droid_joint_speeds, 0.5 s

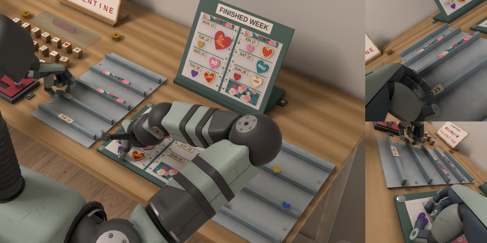R joints 116 30 63 124 32 12 -23, 415 27 1, -20 32 -93, 85 53 0, 11, tips 15 23 91, 15 56 91, 5 37 62, -8 34 55. L joints 134 67 41 113 34 -4 -44, 502 252 12, -5 -37 -93, -99 14 0, 3, tips 14 -27 90, 16 -48 92, 5 -36 58, -8 -35 51. Torso joints 548. Base. Camera -338 -545 1011, 63 34 -70, 47 -88 0

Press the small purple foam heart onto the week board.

[-0.05, 0.00, 0.00, 0.04, -0.11, 0.28, -0.05, 0.86, 0.000, 0.000, 0.000, 0.000, 0.000, 0.000, 0.000, 0.000, 0.000, 0.000, 0.000, 0.000, 0.02, 0.00, 0.00, 0.00, 0.01, -0.01, 0.00, 1.00, 0.000, 0.000, 0.000, 0.000, 0.000, 0.000, 0.000, 0.000, 0.000, 0.000, 0.000, 0.000, 0.000, 0.000, 0.000, 0.000]
